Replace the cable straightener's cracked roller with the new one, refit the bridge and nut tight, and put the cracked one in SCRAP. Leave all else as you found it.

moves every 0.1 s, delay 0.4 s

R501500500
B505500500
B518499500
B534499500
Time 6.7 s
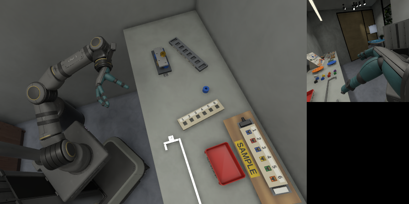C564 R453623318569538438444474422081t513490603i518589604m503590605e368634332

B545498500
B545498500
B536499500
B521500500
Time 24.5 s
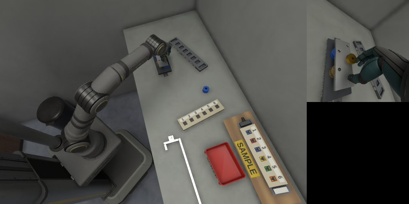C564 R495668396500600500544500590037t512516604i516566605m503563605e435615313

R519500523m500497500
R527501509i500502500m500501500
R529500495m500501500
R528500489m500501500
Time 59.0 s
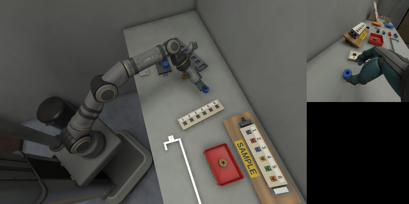C564 R537666352555582512521500402043t513512605i517567606m504567605e437629329

hold
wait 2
R501500499
hold
hold
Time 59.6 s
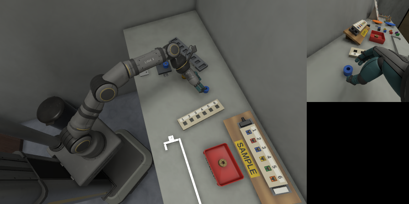C564 R537670352555582512521500402043t513512605i517567606m504567605e437629330

hold
R508502497500500499500
R515506495
R518512495
R514516496
R508517498
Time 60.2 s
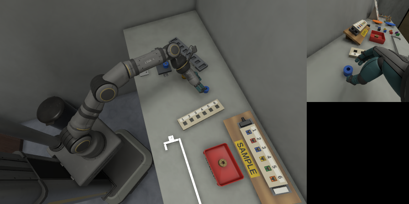C564 R537670352555582512521500402043t513512605i517567606m504567605e437629329

R504515499
R501514500
R500511500
R500507500
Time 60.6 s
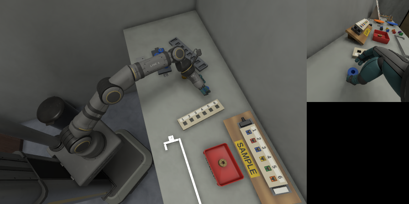C564 R543674351556582512521500402043t513512605i517567606m504567605e441634329

hold
hold
hold
Rt500503500i500497500m500497500
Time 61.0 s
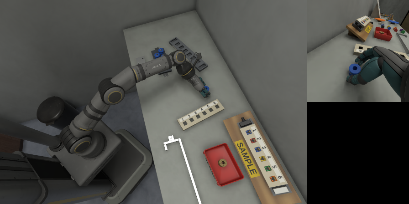C564 R543679351556582512521500402043t513512605i517567606m504567605e442636330

Rt500505500i500495500m500495500
Rt500505500i500494500m500495500
Rt500505500i500493500m500495500
Rt500505500i500493500m500495500
Rt500505500i500493500m500495500
Rt500505500i500493500m500495500
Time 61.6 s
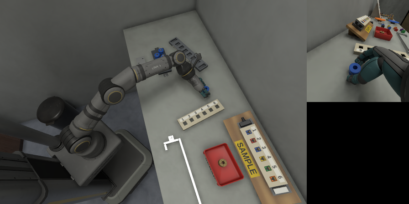C564 R543680351556582512521500402038t513514605i517565606m504564605e442636330

Rt500500499i500498499m500494499
Rt500506498i500494498m500499499
Rt501515496i500490497m500498498
Rt502523494i500487496m500496498
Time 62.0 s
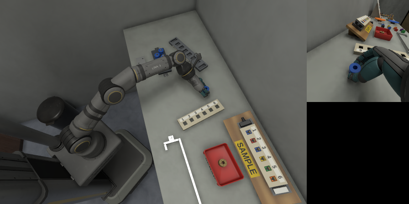C564 R543680351556582512521500402027t513518605i517557606m504558606e442636330

Rt502523493i499486495m500494498
R500499500t502522494
R500495500
R499489500i500485495
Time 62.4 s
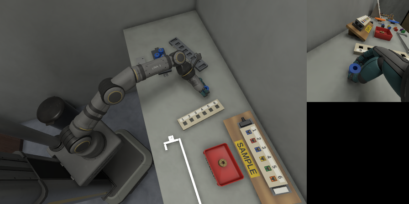C564 R543680351556582512521500402025t513518604i518555605m504556605e442636330

R497480501
R495472503
R491461507
R485456511
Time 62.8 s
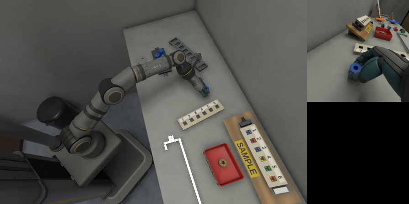C564 R543679351556582512521500402023t513520604i517555605m503556605e442636330

R475459519500499500500
R465470526
R457484532500498500500
R453494534500498500500
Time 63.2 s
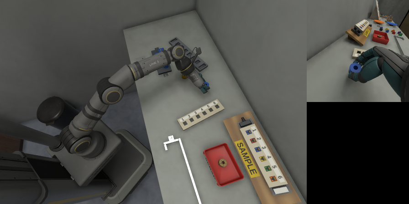C564 R542670352556582512521500402023t513520604i519555605m503556605e441634329

R451499535500498500500e473485507
R451500535500498500500e476490507
R451500536500498500500e478494508
R452500536500498500500
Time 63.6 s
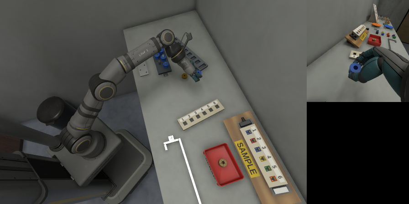C564 R530658361556582513523500403023t513520604i519555605m503556605e434628332

R452502535500498500500
R453506535500498501500
R457511532
R463515527
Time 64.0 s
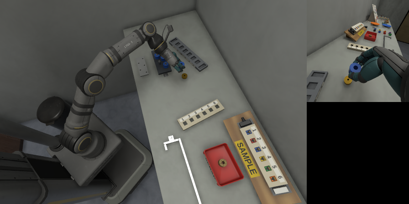C564 R512658375556582515525500403023t513520604i519555605m503556605e424623335

R473516520
R482513514
R491508507
hold
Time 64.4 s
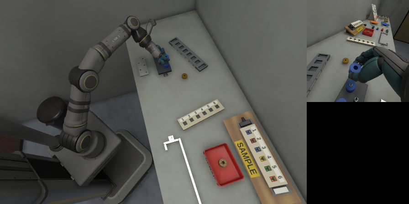C564 R495660388555582516528500404023t513520604i519555605m503556605e418624339

hold
hold
hold
R501502500500499501500
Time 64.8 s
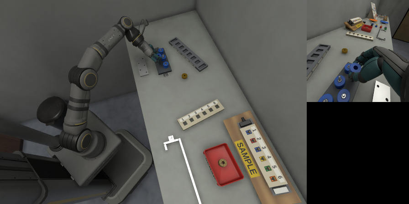C564 R487665394555582516528500404023t513520604i519555605m503556605e415627342

R502504501500499503500
R502506501499500504500
R502506501499500504500
R501506500
R501505500t503521494i498485495m501493498
R501506499
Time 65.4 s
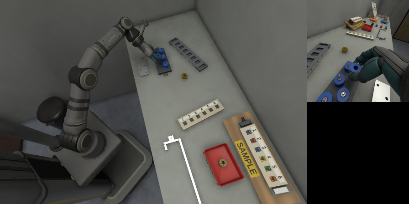C564 R487666395554583516528500404023t513520604i519555605m503556605e415627342

R501506499
R500506499
R500505500
R500506500
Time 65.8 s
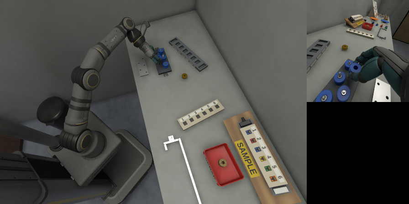C564 R487668395551585515528500404023t513520604i518555605m503556605e417629343

R501506500
R500507500
R501500500
hold
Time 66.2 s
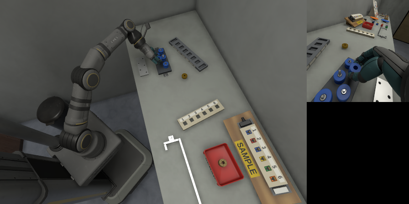C564 R487670395551584515528500404023t514520605i518555605m504556605e416629343

hold
hold
Rt499522493m500495498
hold
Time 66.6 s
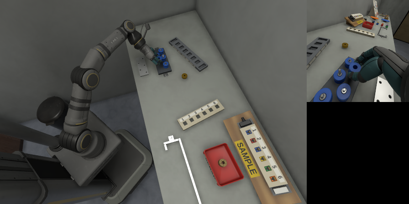C564 R487671395552584516528500404023t515520605i518555605m504556605e416629343

hold
hold
R501502501
hold
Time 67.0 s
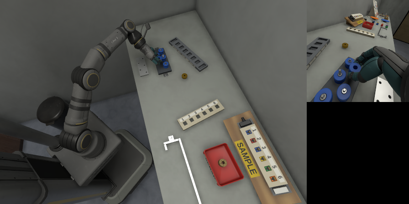C564 R487671395551584515528500404023t514520605i518555605m504556605e416630343

R500502501
R499502501
R498502500
R498502499
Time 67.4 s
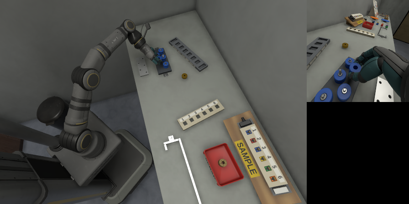C564 R487671395551584515528500404023t514520604i518555605m504556605e417630344

R499502498
R500502497
R502502497
R503502498
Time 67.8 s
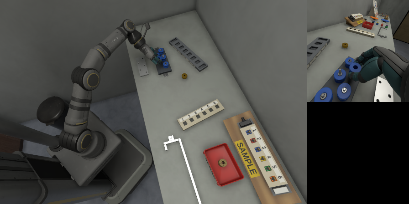C564 R487671395551584515528500404023t514520604i518555606m504556605e416630344

R504502499500501501500
R504502500
R503503501
hold
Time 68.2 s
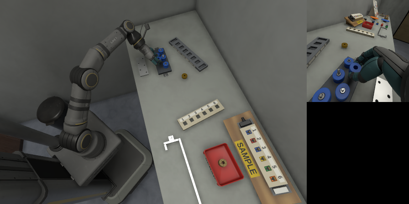C564 R487671394551584516529501404023t514520604i518555605m504556604e416629343

R499500501
hold
hold
hold
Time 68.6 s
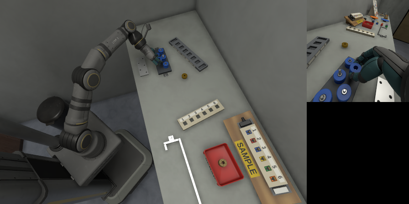C564 R488672395551585515528501404023t512520604i518555606m504557605e417630343

R500500500
R500502500
R500504500
R500506500
